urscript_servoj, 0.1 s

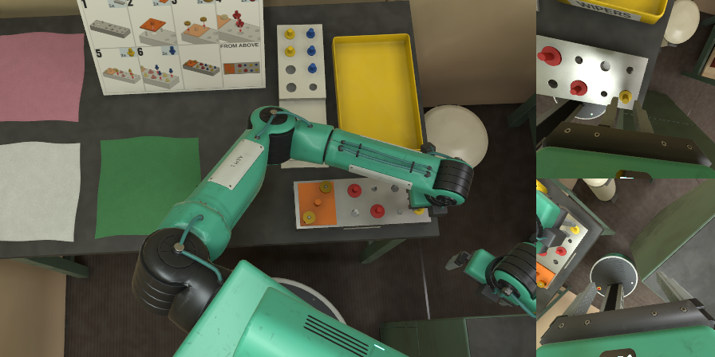R joints 76 56 -78 136 -95 96 -101, 398 -216 1094, 0 0 -100, 0 -100 0, 110. L joints 58 8 -76 90 58 -98 114, 523 -66 939, -1 0 -100, 62 -78 0, 28. Torso joints 758. Base. Camera 88 72 2221, 21 15 -97, 57 -82 0
servoj([1.3343, 0.9820, -1.3545, 2.3756, -1.6499, 1.6777, -1.7662]) # right
rq_move(0) # right
servoj([1.0095, 0.1434, -1.3182, 1.5677, 1.0132, -1.7043, 1.9871]) # left
rq_move(191) # left
set_torso([0.758])
set_base([0.000, 0.000, 0.0000])

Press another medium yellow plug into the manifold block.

servoj([1.3348, 0.9804, -1.3547, 2.3752, -1.6498, 1.6784, -1.7651]) # right
servoj([1.0293, 0.1660, -1.2847, 1.6075, 1.0315, -1.7510, 2.0306]) # left
set_base([0.000, 0.000, 0.0001])
